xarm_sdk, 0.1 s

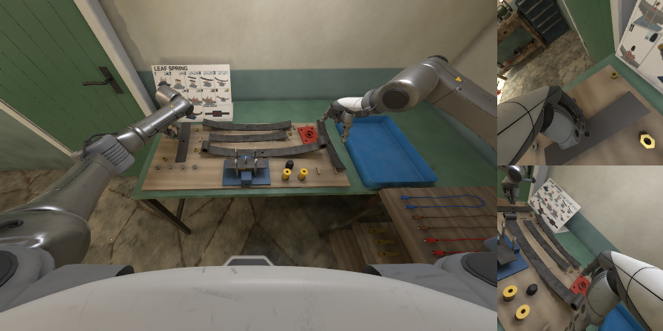R 572 -300 275, 0 0 -100, 94 34 0, 68, tips 9 -7 134, 16 107 136, 7 47 80, -10 43 72. L 750 359 66, 3 -32 -95, 9 -94 32, 0, tips 20 -56 125, 24 -65 133, 6 -61 129, -11 -46 62. Base. Head 0 55. Camera 128 -1 687, 57 0 -82, 0 -100 0
right.set_servo_cartesian([572.0, -299.8, 274.5, -179.9, 0.2, 109.8])
right.set_gripper_position(555)
right.move_thumb(9.2, -6.9, 133.9)
right.move_index(16.4, 107.2, 135.8)
right.move_middle(6.8, 46.8, 80.2)
right.move_ring(-10.4, 43.3, 71.6)
left.set_servo_cartesian([749.6, 358.9, 65.7, 161.0, 0.0, 5.5])
left.set_gripper_position(0)
left.move_thumb(20.2, -55.8, 125.0)
left.move_index(24.1, -64.7, 132.5)
left.move_middle(6.3, -60.9, 129.4)
left.move_ring(-10.8, -45.9, 61.5)
base.move(0.0, 0.0, 0.0)
head.move(-0.1, 54.9)

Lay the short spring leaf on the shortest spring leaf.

right.set_servo_cartesian([573.2, -299.6, 273.9, -179.8, 0.2, 109.8])
right.move_thumb(9.4, -7.1, 133.4)
right.move_index(16.4, 108.9, 134.9)
right.move_middle(6.1, 46.8, 80.3)
right.move_ring(-10.4, 44.1, 71.2)
left.set_servo_cartesian([750.5, 359.5, 64.9, 161.0, 0.1, 5.5])
left.set_gripper_position(133)
left.move_thumb(16.2, -36.8, 134.0)
left.move_index(25.1, -68.7, 135.5)
left.move_middle(7.3, -66.9, 135.4)
left.move_ring(-10.8, -42.9, 71.5)
